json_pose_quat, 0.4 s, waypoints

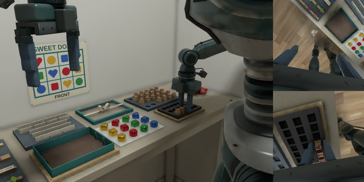R 202 -367 33, 0 0 -100, -87 49 0, 27. L 384 162 295, 0 0 -100, 0 -100 0, 110. Base. Camera 91 515 398, 32 -89 -32, -94 -34 -1
{"right": {"position": [0.202, -0.367, 0.033], "rotation": [0.001, -0.506, 0.862, 0.000], "gripper": 0.027}, "left": {"position": [0.384, 0.162, 0.295], "rotation": [0.000, 1.000, 0.000, 0.000], "gripper": 0.110}, "base": [0.000, 0.000, 0.000]}

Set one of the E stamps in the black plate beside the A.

{"right": {"position": [0.204, -0.369, 0.053], "rotation": [0.002, -0.506, 0.862, 0.000]}}
